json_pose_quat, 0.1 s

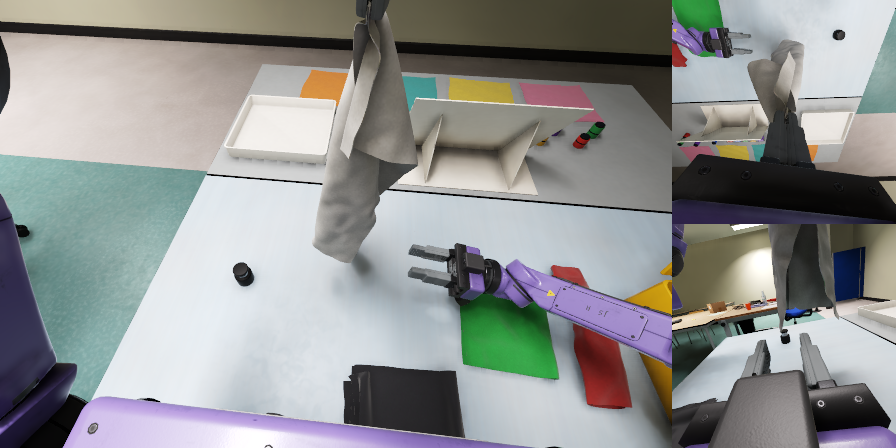R 418 -122 163, 7 99 12, 100 -7 0, 39. L 449 6 583, 18 0 -98, 22 97 4, 3. Base. Head 6 54. Camera 123 7 683, 58 6 -81, 10 -100 0
{"right": {"position": [0.418, -0.122, 0.163], "rotation": [0.510, -0.485, -0.453, -0.547], "gripper": 0.039}, "left": {"position": [0.449, 0.006, 0.583], "rotation": [0.088, 0.115, 0.989, 0.012], "gripper": 0.003}, "base": [0.000, 0.000, 0.000], "head": [0.100, 0.950]}

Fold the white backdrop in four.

{"right": {"position": [0.417, -0.121, 0.162], "rotation": [0.512, -0.484, -0.455, -0.545]}, "left": {"position": [0.455, 0.005, 0.583], "rotation": [0.087, 0.149, 0.985, 0.013], "gripper": 0.006}}
